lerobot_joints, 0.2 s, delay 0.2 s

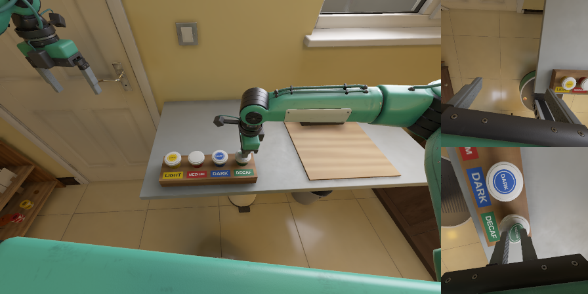R joints 94 26 -99 111 84 -80 -12, 517 -40 110, 11 2 -99, 98 14 11, 20. L joints 115 69 -97 96 -79 105 -151, 544 465 310, 0 0 -100, 0 -100 0, 110. Torso joints 651. Base. Camera 133 9 578, 65 6 -76, 9 -100 0
{"right_j1.pos": 93.9, "right_j2.pos": 26.1, "right_j3.pos": -99.3, "right_j4.pos": 111.4, "right_j5.pos": 84.1, "right_j6.pos": -80.1, "right_j7.pos": -11.9, "right_grip.pos": 18, "left_j1.pos": 115.4, "left_j2.pos": 68.9, "left_j3.pos": -96.9, "left_j4.pos": 96.5, "left_j5.pos": -78.9, "left_j6.pos": 105.5, "left_j7.pos": -151.4, "left_grip.pos": 100, "t1.pos": 650.8, "forward.pos": 0.0, "left.pos": 0.0, "turn_left.pos": 0.0}

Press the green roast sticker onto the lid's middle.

{"right_j1.pos": 92.4, "right_j2.pos": 25.1, "right_j3.pos": -98.9, "right_j4.pos": 107.6, "right_j5.pos": 89.4, "right_j6.pos": -81.8, "right_j7.pos": -15.5, "right_grip.pos": 18, "left_j1.pos": 115.4, "left_j2.pos": 68.9, "left_j3.pos": -96.9, "left_j4.pos": 96.5, "left_j5.pos": -78.9, "left_j6.pos": 105.5, "left_j7.pos": -151.4, "left_grip.pos": 100, "t1.pos": 650.8, "forward.pos": 0.0, "left.pos": 0.0, "turn_left.pos": 0.0}
